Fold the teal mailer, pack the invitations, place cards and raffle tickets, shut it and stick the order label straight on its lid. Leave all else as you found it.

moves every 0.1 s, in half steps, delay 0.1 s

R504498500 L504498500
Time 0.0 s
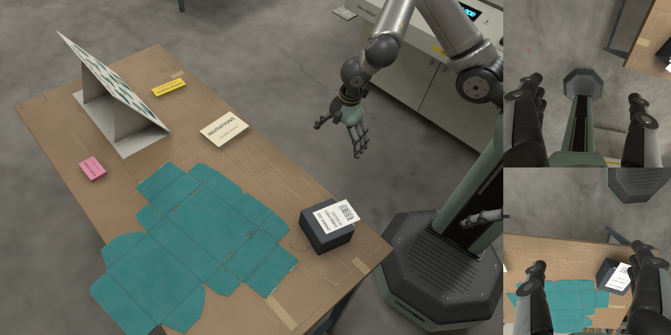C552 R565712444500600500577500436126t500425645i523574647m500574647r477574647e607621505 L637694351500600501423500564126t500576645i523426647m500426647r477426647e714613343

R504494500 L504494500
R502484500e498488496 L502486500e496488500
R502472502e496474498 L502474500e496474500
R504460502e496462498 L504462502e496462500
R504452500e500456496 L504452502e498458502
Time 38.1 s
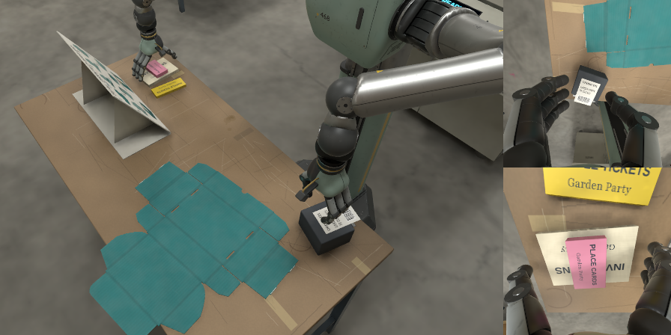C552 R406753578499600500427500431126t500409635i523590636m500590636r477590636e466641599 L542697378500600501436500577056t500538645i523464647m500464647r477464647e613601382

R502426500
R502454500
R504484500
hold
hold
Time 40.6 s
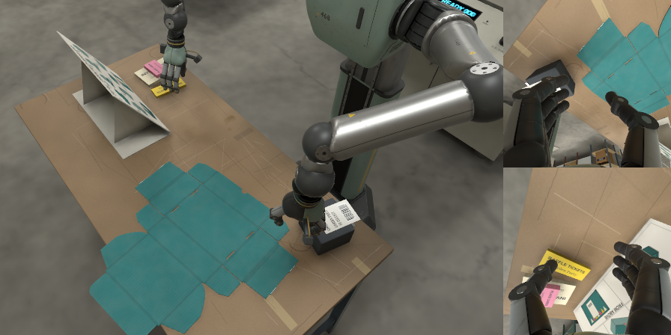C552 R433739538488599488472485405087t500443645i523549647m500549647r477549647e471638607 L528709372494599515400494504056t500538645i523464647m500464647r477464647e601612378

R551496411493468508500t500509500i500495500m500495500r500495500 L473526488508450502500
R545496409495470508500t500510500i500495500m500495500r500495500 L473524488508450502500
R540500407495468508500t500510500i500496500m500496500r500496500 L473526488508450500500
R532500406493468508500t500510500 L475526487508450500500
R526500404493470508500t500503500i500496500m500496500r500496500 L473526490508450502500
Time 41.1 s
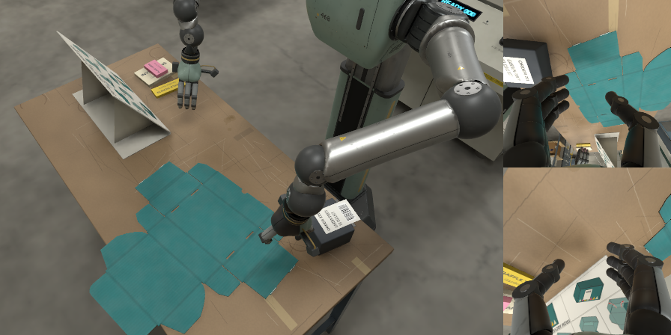C552 R447738510485596478506479402063t500457645i523537647m500538647r477538647e463636594 L519718368486597519412497452056t500538645i523464647m500464647r477464647e597621377

R516500405495472508500i500499500m500499500r500499500 L473524490508450502500
R506500401494472506500t500502500e469496414 L475524489510450501500
R496502402494472506500t500505500i500498500m500498500r500498500e473494414 L475524489510450501500
R490504402495474508500t500510498i500495499m500495499r500495499 L475526489508450500500
R484506403495474508500t500502500i500501500m500501500r500501500 L473526490508450500500
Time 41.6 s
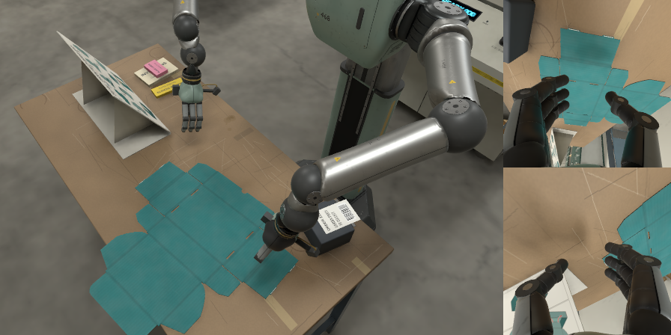C552 R448739482485594469533475409055t500462645i523535647m500535647r477535647e454636573 L511725365477595519445503417056t500538645i523464647m500464647r477464647e595630376

R476506403494476506500i500502500m500502500r500502500 L471524490508448500500
R470504406494478506500 L473524490508448500500
R468504406494478506500e499506414 L473524492508450502500
R466506408494478506500 L473524492508450502500
R462506406494478506500 L473524492508450500500
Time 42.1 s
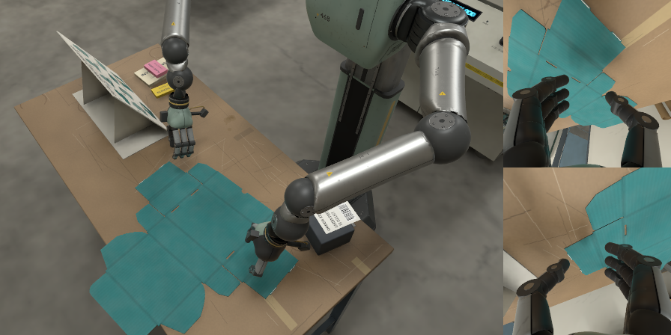C552 R442741458487592463552474418054t500463645i523535647m500536647r477536647e452638550 L503732362470594515486511402056t500538645i523464647m500464647r477464647e592638377

R462506408496478506500 L473524490508450500500
R462506410496480506500 L471524492508450502500e472524508
R462504410495480508500 L473524492508450502500
R462504408495480508500 L473524490508450500500
R464506408494480506500e544526395 L473524492508450500500
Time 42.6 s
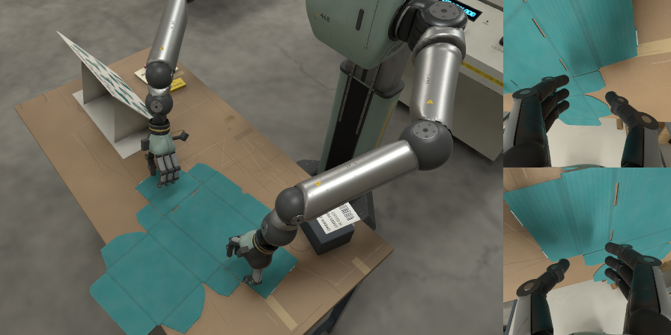C552 R430743429490590457570475433055t500463645i523535647m500536647r477536647e456643528 L495740358465593507537521409056t500538645i523464647m500464647r477464647e587645379

R465506414496480506500 L474522494508452500500
R477502445496488504500 L484514497504470502500
R493498482498496502500 L496504500502488500500
L504496502500498500500
hold
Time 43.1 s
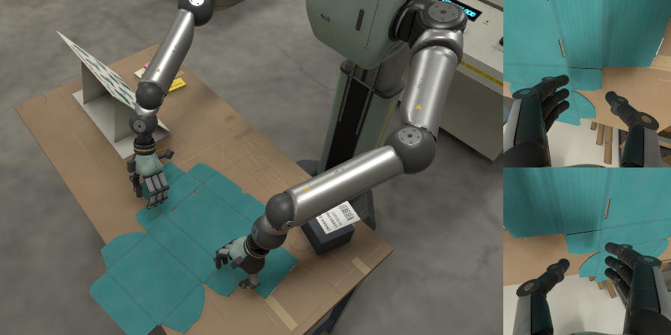C552 R424745414493589454579476443055t500463645i523535647m500536647r477536647e465648508 L490744356464593502561525425056t500538645i523464647m500464647r477464647e582651381

hold
hold
hold
R500500506
hold
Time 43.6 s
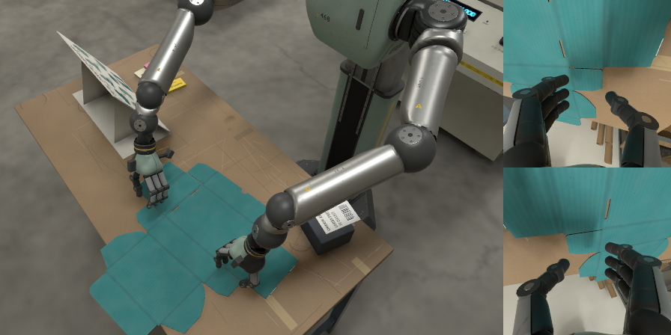C552 R424745414493588454578476443055t500463645i523535647m500536647r477536647e465648508 L490744356464593502560525424056t500538645i523464647m500464647r477464647e582651381

hold
R502498504
hold
R502514504 L500512504
R498550508 L500548508500502500500
R499572510 L501572510
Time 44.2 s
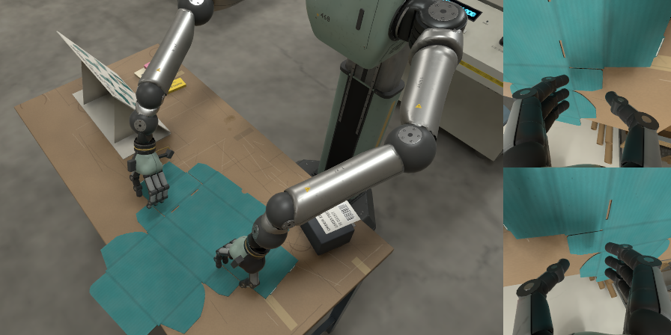C552 R424746415493588454578476443055t500463645i523535647m500536647r477536647e465649508 L490745356464593502560525424056t500538645i523464647m500464647r477464647e582651382

R500560508 L500560506
R500532504498502502500 L500532504
R506518506 L502514506
R506518504500500498500t500497501
Rt500496501 L502512504502500498500
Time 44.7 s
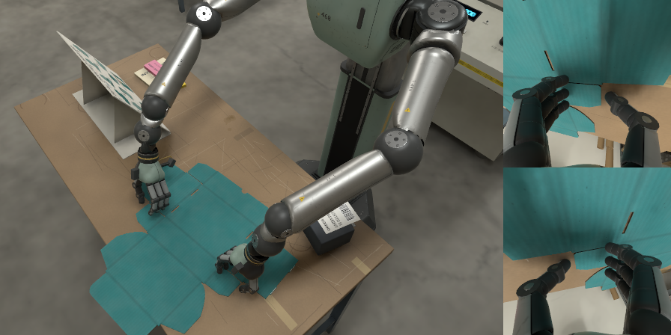C552 R423757416491588453578478442053t500465644i523535647m500536647r477536647e469658505 L490756357464593501560524424055t500537644i523464647m500464647r477464647e578658385

R506516504 Lt500501501
Rt500495501
R510514503t500494501 L501510510504502500500
R520506503500498494500t500493502 L501504520504506498500t500503502
R525502511502498494500 L500502530504508498500
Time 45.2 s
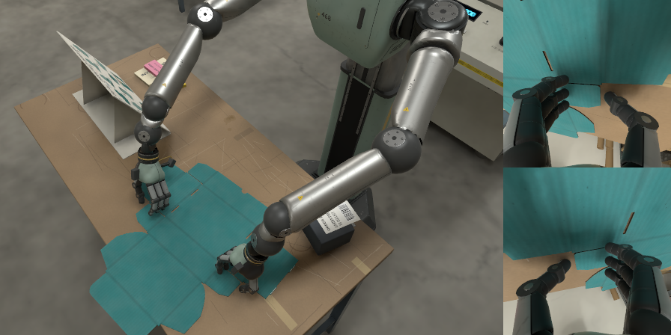C552 R423757416490588454578478442053t500465644i523535647m500536647r477536647e469658504 L490756357465594501560523423054t500536644i523464647m500464647r477464647e577658385

R520504529504500492500t500496501 L496502534504508498500
R513506549505504490500 L490504541506510498500
R508506572509508487500 L485504551506512498500
R507506582513508485500 L483506555504514498500t500498500
R511506585515502485500t500497501 L483506555504514498500t500497500
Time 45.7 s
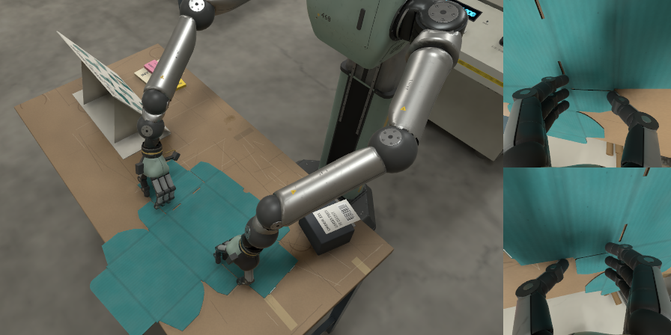C552 R426756423494591458576477440056t500462645i523535647m500536647r477536647e463653512 L488756365468595505553523418059t500541646i523464647m500464647r477464647e575657386

R519506585515496485500e480478531 L485506553504514498500t500496499
R525506583517488487500e486478525 L489506547504512498500
R533506578517482487500e489484519 L493506543504512498500t500496500
R539506576517478487500 L494504540504510498500t500497500
R545506575517476485500t500496500 L496504538504510496500
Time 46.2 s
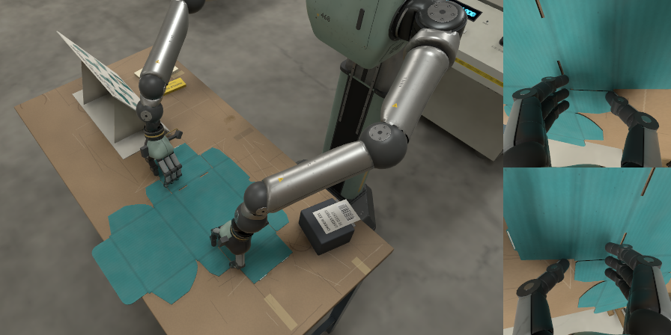C552 R431756444506595471578477442055t500463645i523535647m500536647r477536647e458647522 L484756377471595510544522413056t500538645i523464647m500464647r477464647e571657388

R549504573517476485500 L498504534504510496500
R548504571515478485500e493502512 L500502534504510498500
R550504569511480487500e494502528 L502502536504510498500t500499500
R550504571507482490500 L500502538504512496500
R547504573504486494500 L499502544504514496500
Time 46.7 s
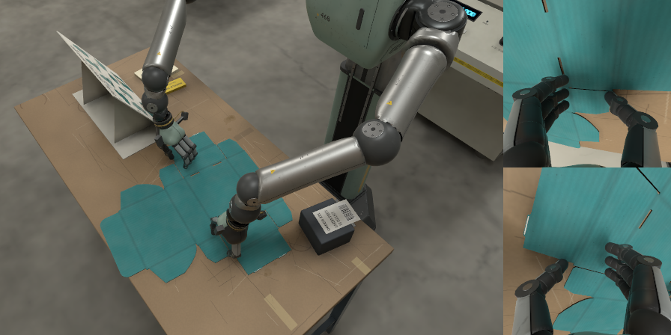C552 R443756462520597486587476457057t500461645i523535647m500536647r477536647e455643529 L483756385475596513536522409055t500537645i523464647m500464647r477464647e568656390

R540504572502488496500t500499500 L499502548504514496500t500500501
R528504562502492498500 L501504546504512496500
R515504543502496498500t500500501 L500504534504510498500
R507504524 L501504520
hold
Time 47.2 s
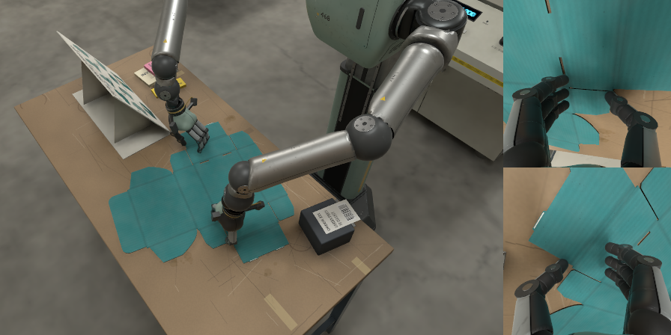C552 R451756477523597490590475465056t500461645i523535647m500536647r477536647e453640541 L482756395481597517527522406055t500537645i523464647m500464647r477464647e564656393

Rt500499500 Lt500499500
hold
R506504508 L505506510502502498500
R511504511 L507506522504506496500e487498511
R511504523e499510518 L510506537506512494500
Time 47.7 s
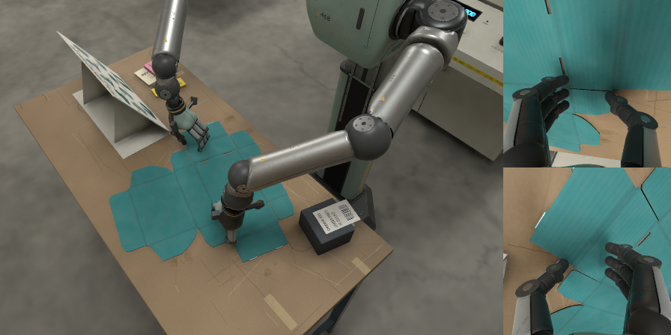C552 R451756477523597490590475465056t500462645i523535647m500536647r477536647e452640542 L482756396481597517526522406056t500537645i523464647m500464647r477464647e563656393

R509504542500498498500e496516534 L515506555505520492500t500499500
R503504554 L522504565505524490500
R501504552500502498500 L530504560507526490500
R501504544502506498500 L538502558507528490500
R502504536502508498500t500497501 L545504555507528490500
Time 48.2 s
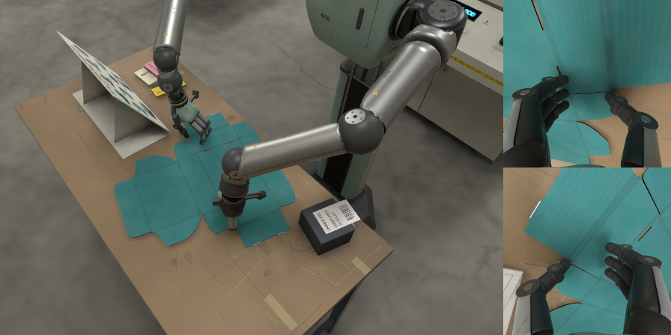C552 R452757487523597490590475465054t500464644i523535647m500536647r477536647e452641552 L486756408492597522511523403056t500537645i523464647m500464647r477464647e560654395

R506502530t500496501 L551504549505526492500
R510502527500506498500 L555504547504526496500
R514502525t500495501 L557504545502524498500
R515504523500504498500 L559504544502520498500
R517504523t500495501 L559504544504512498500
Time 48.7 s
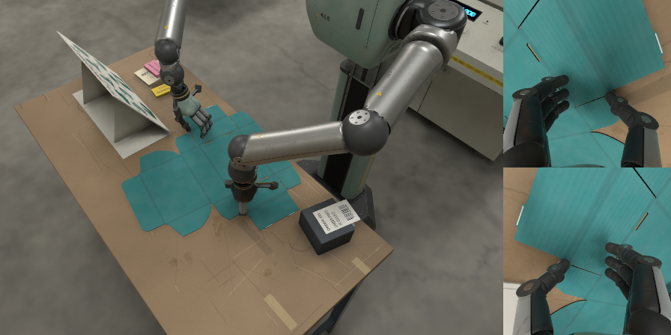C552 R452757493523597489589475461054t500464645i523535647m500536647r477536647e452641559 L497756420502597525490525404056t500538645i523464647m500464647r477464647e562653393

R522504527502502498500 L555504545504502498500e529502482
R526504528502504498500t500495501 L553506547504494500500t500501500
R526504532502506498500 L551504551502492500500
R526504534500506498500 L545504547502492498500
R524504533500506496500t500497501 L535504542
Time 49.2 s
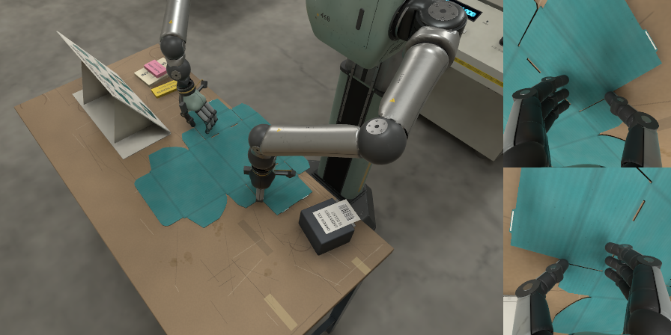C552 R457756499522597489587475458056t500461645i523535647m500536647r477536647e453641566 L511756433502597525487525404055t500537644i523464647m500464647r477464647e570654388

R518506527 L524504531502496498500t500501501
R511506515t500498501 L515504517t500501501
hold
hold
R513506515502502498500 L517504513t500501501
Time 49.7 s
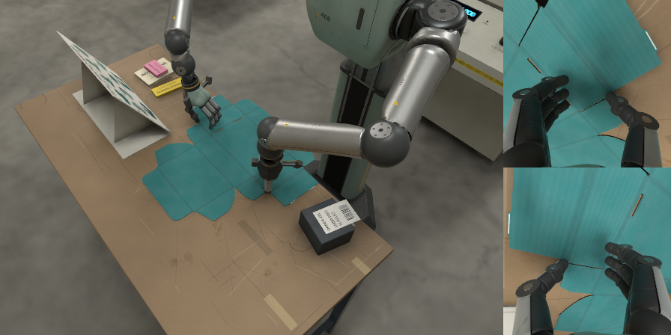C552 R460756504522597488586475456056t500461645i523535647m500536647r477536647e454641571 L516756439502597524490524404056t500538645i523464647m500464647r477464647e572655387

R521506523500504498500t500498500 L526504524
R524506527 L530504528
R524504527500504496500t500499500e503500514 L530504528
R517504517 L521506517
hold
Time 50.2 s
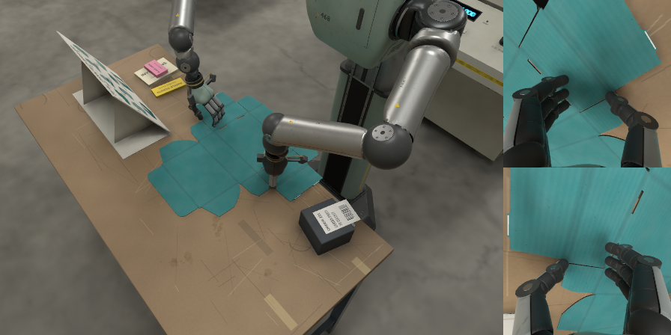C552 R463757507521597487586475455056t500462645i523535647m500536647r477536647e455641575 L520756443502597524490524404056t500538645i523464647m500464647r477464647e573656387

hold
R506480504 L508480502t500500501
R506454504 L508454504
R502438500t500501500 L502438502t500499500
R502442502 L504444500502500500500
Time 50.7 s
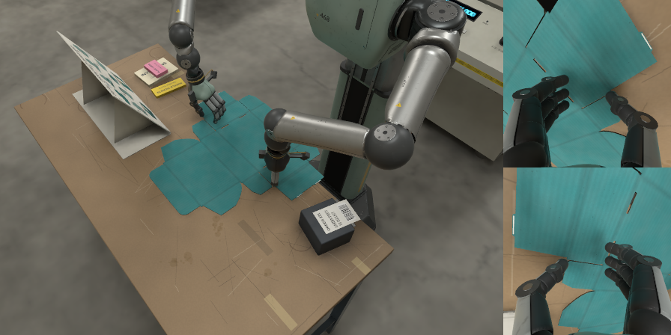C552 R464752509523597487585474454057t500461645i523535647m500536647r477536647e456639578 L521751445503597525490525404057t500538646i523464647m500464647r477464647e574654386

R502462500 L502464500
L502488498e496488500
R502500500502500500500
R502500500 L502500500
hold
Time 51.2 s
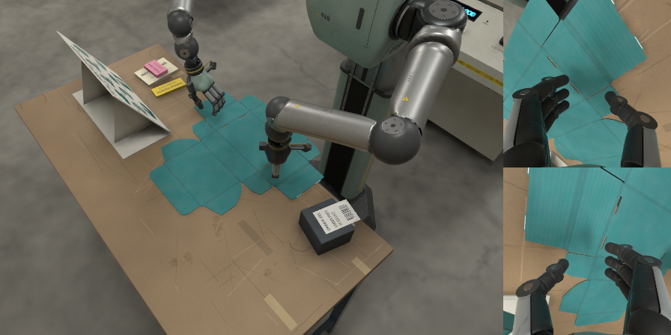C552 R464744509523597487585474454056t500462645i523535647m500536647r477536647e457636581 L521744445503597526490526404055t500537645i523464647m500464647r477464647e575649384

hold
R504496500
R504496498 L504500500
R504498498
L504500500
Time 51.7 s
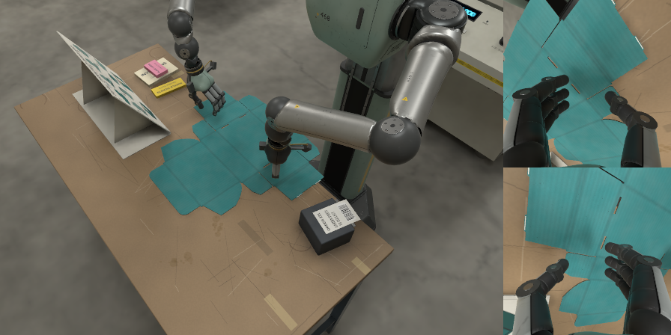C552 R464744509523597488585474454056t500462645i523535647m500536647r477536647e456636580 L521744445503597526490526404055t500537645i523464647m500464647r477464647e575649384

hold
hold
B497498500
B489494500
B478487499
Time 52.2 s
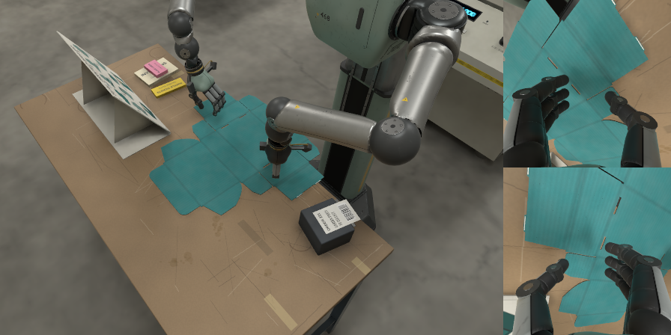C552 R464744509523597488585474454056t500462645i523535647m500536647r477536647e457636581 L522744445503597526490526404055t500537645i523464647m500464647r477464647e575649385

B467480499
B457474498
B451471498
B448469498
B447468499
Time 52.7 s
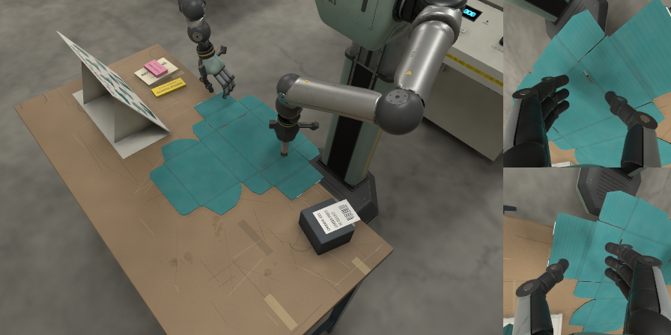C552 R473744534523597487585474453056t500462645i523535647m500536647r477536647e464636602 L530744470503597526489526404055t500537645i523464647m500464647r477464647e582649405

B450470499
B455473498
B464478498
B473484499
B484491500
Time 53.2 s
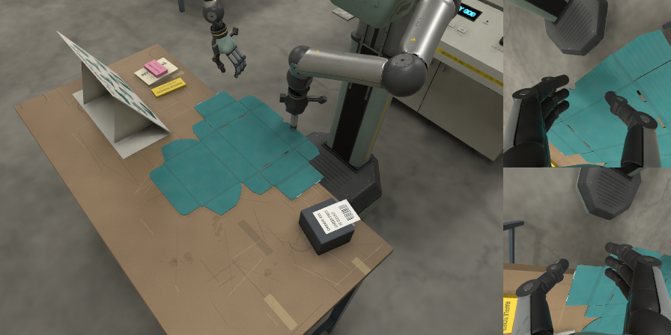C552 R483744561523597487584474453056t500462645i523535647m500536647r477536647e475636630 L539744497503597525489525404055t500537645i523464647m500464647r477464647e591650434

hold
hold
hold
hold
hold
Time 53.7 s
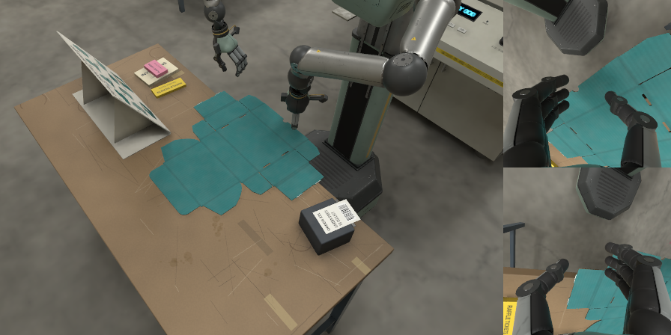C552 R483744562523597488584474453056t500462645i523535647m500536647r477536647e476636634 L540744498503596526489526404055t500537645i523464647m500464647r477464647e593650438

hold
hold
hold
R520502469495510508500t500499500i500502500m500501500r500501500 L490498461508484504500
R540504441489518517500t500496500i500505500m500505500r500505500 L479494427515466509500
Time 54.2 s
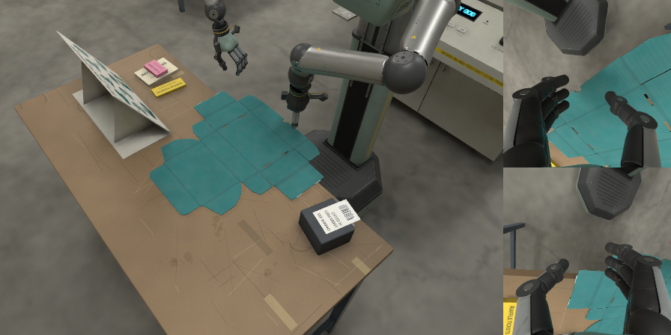C552 R483744563522597487584474452056t500462645i523535647m500536647r477536647e476636635 L540744498503596526490527404055t500537645i523464647m500464647r477464647e593649438

R552504429487522521500t500492500i500508500m500508500r500508500 L477492411519460511500
R550504429487522521500t500490500i500510500m500511500r500511500 L477494411519460511500
R546506433487522521500t500488500i500511500m500511500r500511500e484514443 L473494414517460511500
R544506433487522521500t500488500i500512500m500512500r500512500 L473496414517460511500
R542506433487522519500t500488500i500512500m500512500r500512500 L473494416517460511500
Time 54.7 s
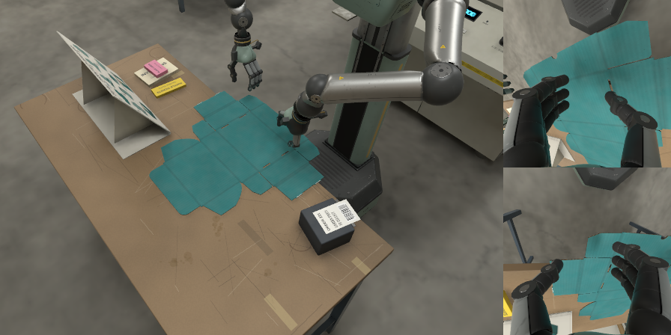C552 R495746543499597474577484438079t500451645i523548647m500548647r477548647e474640625 L532742474481590539521542412055t500537645i523464647m500464647r477464647e612652431

R546506433487522519500t500488500i500512500m500512500r500512500 L473494416519460509500e540506496
R546506433487522521500t500488500i500511500m500511500r500511500 L473494418519462509500
R544506433487522521500t500488500i500511500m500510500r500510500 L473494418517462511500
R544506433487522519500e522532362 L475494419515460511500
R544506433487522521500t500494500 L473494418517460511500
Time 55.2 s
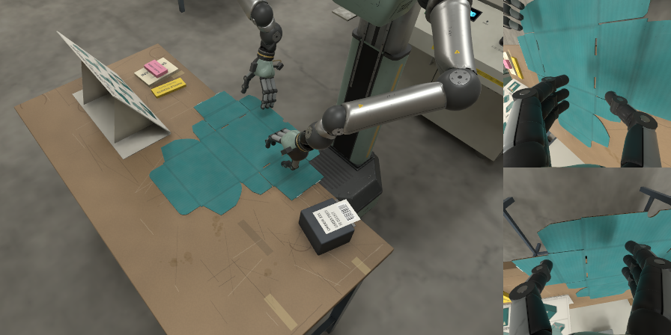C552 R507749524475591466564489424114t500434646i523566647m500566647r477566647e473648597 L523741451458580543546559434055t500537645i523464647m500464647r477464647e623654429

R544508433487522521500 L471496420519462513500
R544510435487520519500t500499500e573538353 L465500418519462515500
R529518456491514515500e567514386 L455504423519466519500
R515528477495508508500e546500429 L445508427519468523500
R504528494498504504500e522504469 L436516436520474527500
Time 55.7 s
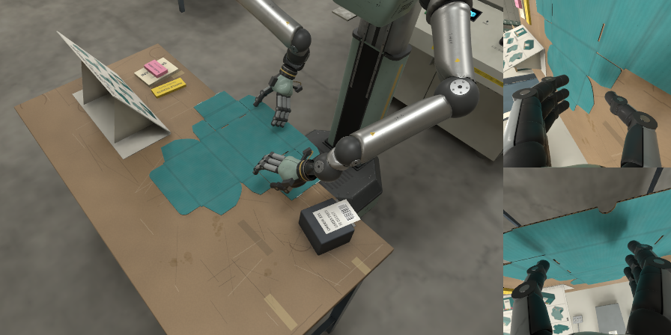C552 R517752508456582463553490416120t500430645i523568647m500568647r477568647e488656560 L513741428434565538554576465055t500537645i523464647m500464647r477464647e625661431

R498524502 L430518444518478531500
R500518504 L439518460514484529500
R500512504 L454516475509490523500
R502510504 L461514480507494520500
R502510504t500500499 L463512480507494518500e405528554
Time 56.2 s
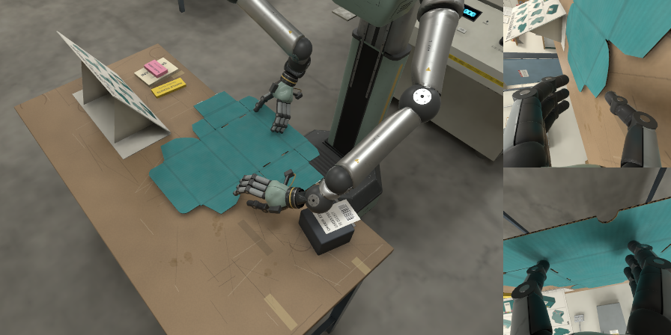C552 R517758507455581463552490415120t500430645i523568647m500568647r477568647e491658556 L497745414416541535538591484056t500537645i523464647m500464647r477464647e610674439

R500506504 L475504491505496512500e434520542
Le469510522
Rt500501500 L500496504
hold
hold
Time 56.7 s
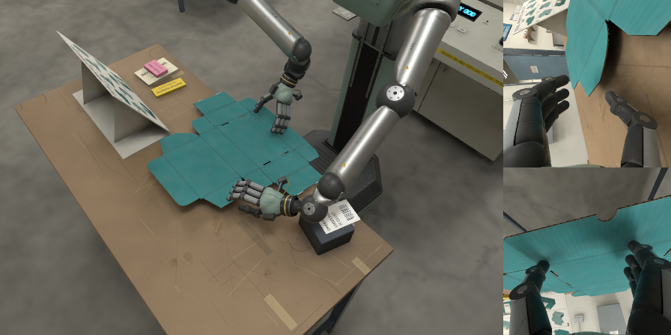C552 R517759508455581463552491415120t500430645i523568647m500568647r477568647e491659556 L493747412413534534532594488055t500537645i523464647m500464647r477464647e598678446

hold
hold
hold
L500494508
L499494510
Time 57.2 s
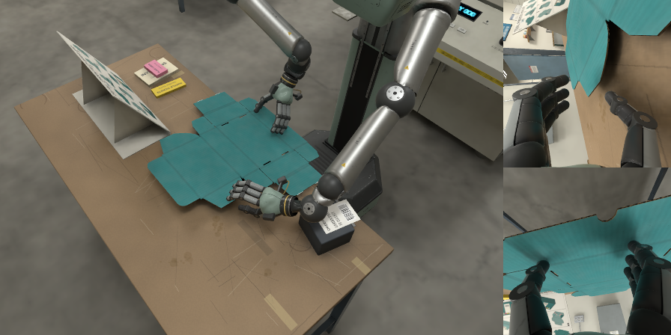C552 R517759508455581463552491415120t500430645i523568647m500568647r477568647e491659556 L492747412412534534532594488055t500537645i523464647m500464647r477464647e598678446

hold
L502496504
hold
L500496506
L485496519
